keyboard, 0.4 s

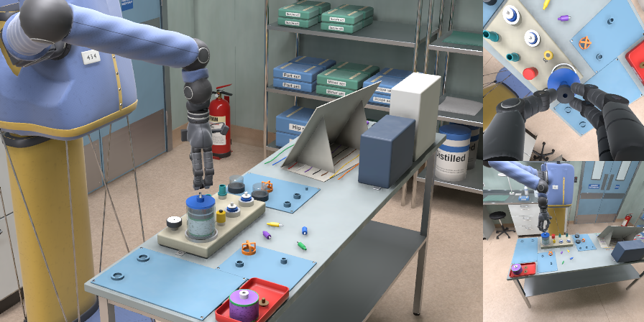R -119 875 1989, 0 100 0, 25 0 -97, 21, tips 0 -22 175, 15 22 177, -15 22 178. Base. Camera 1052, 0 38 92, 100 0 0

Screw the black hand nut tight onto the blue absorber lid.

> f2 w1 q1 x15
